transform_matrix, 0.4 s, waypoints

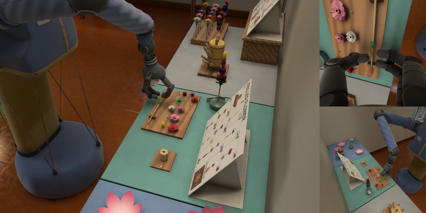R 691 40 44, 26 1 -97, -96 -6 -26, 15, tips 0 -20 158, 15 18 160, -15 18 160. Camera 1182 -1127 981, -31 72 -62, 92 40 1
matrix: 0.059 -0.964 0.260 0.691 -0.998 -0.057 0.015 0.040 0.000 -0.260 -0.966 0.044; gripper: 0.015; thumb: 0.000 -0.020 0.158; index: 0.015 0.018 0.160; middle: -0.015 0.018 0.160

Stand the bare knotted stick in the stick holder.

matrix: 0.059 -0.964 0.260 0.698 -0.998 -0.057 0.016 0.041 0.000 -0.261 -0.965 0.017; thumb: 0.000 -0.020 0.159; index: 0.015 0.019 0.160; middle: -0.015 0.019 0.160
